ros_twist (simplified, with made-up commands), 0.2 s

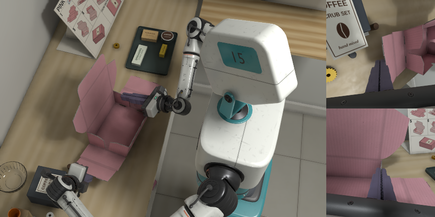R 501 -198 888, 94 -11 -33, -16 -97 -15, 2. L 499 183 905, -4 -54 -84, -6 -84 54, 1. Base. Camera 83 718 2399, 14 -51 -85, -95 -30 2

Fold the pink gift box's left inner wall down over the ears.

right_twist: {linear: {x: 0.001, y: 0.002, z: 0.000}, angular: {x: 0.00, y: 0.00, z: 0.00}}
right_gripper: {position: 0.000}
left_twist: {linear: {x: -0.004, y: -0.076, z: 0.132}, angular: {x: 0.00, y: 0.01, z: 0.00}}
left_gripper: {position: 0.025}
cmd_vel: {linear: {x: 0.000, y: 0.000}, angular: {z: 0.00}}
